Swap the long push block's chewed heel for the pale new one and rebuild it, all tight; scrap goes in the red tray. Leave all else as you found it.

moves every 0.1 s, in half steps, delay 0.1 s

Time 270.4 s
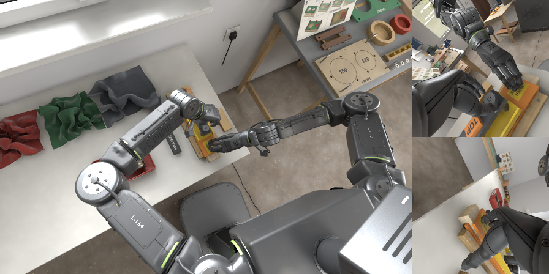C572 R543704303479592533412497452081t512490603i517590604m504590605r489590602l476588586e640641320 L525686317500600500402500481026t516484606i518445605m503445605r489445602l477443592e457636258

Lt494495498i500497500m500497500r500497500l500497500
Ri506498500m500499500 Lt504510501i500491500m500491500r500491500l500491500
Lt507518502i500487500m500486500r500488500l500487500
Lt506516501i500489500r500489500l501491500
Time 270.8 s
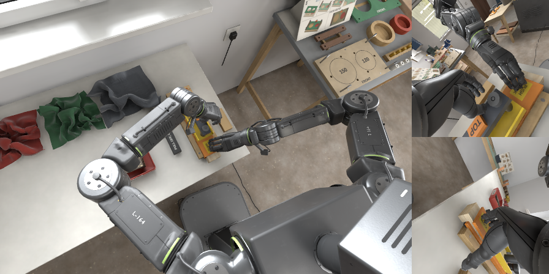C572 R543704304478592533413497452081t512490603i519592603m503590605r489590602l476588586e640641320 L526686319500600500402500482026t508478604i518439605m503439605r489439602l477437592e458636259

Ri505498500 Ll500494499
Ri505498500
Ri505497500 Lt501502500m500499500
Ll500499500
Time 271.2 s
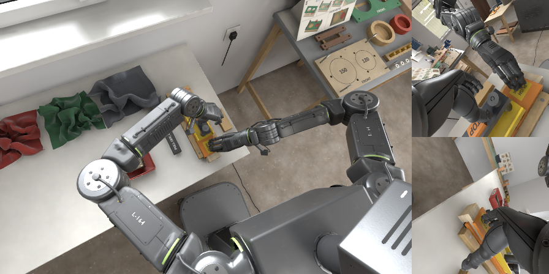C572 R543704304478592533413497452081t512490603i518592603m503590605r489590602l476588586e640641320 L526686318500600500402500482047t512491604i518431605m503431605r489430602l477429591e458636258

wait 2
L499498498
L499484498
L497468499
L485446495500496500500e486466493
L465432490500492500500
